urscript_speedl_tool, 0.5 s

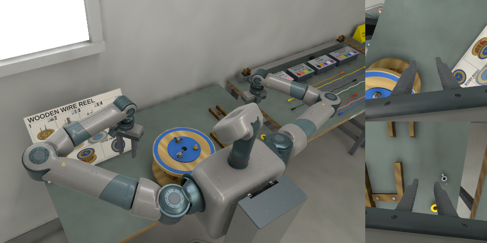R 459 1168 1290, -1 100 -1, 90 1 43, 39. L -152 1046 872, 0 100 0, -95 0 31, 48. Base. Camera 2115, 5 69 72, 100 -8 0

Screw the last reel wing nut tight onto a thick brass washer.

speedl(in_tool([0.013, 0.058, 0.090, 0.00, 0.00, 0.06]), a=5) # right
rq_move(178) # right
speedl(in_tool([-0.001, 0.000, 0.000, 0.00, 0.00, 0.00]), a=5) # left
rq_move(160) # left
set_base([0.000, 0.000, 0.000])
